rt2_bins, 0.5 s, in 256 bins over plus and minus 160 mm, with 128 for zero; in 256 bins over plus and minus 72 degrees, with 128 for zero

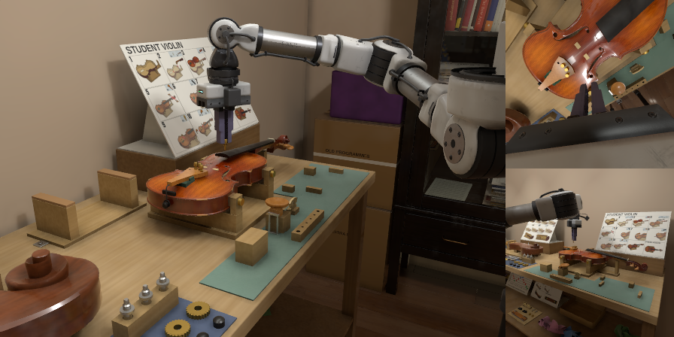R 749 -151 193, 1 3 -100, -56 -83 -3, 8. Base. Camera 336 758 464, 33 -88 -33, -94 -35 0

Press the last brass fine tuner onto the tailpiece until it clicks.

0 184 149 102 128 128 168 255 128 128 128
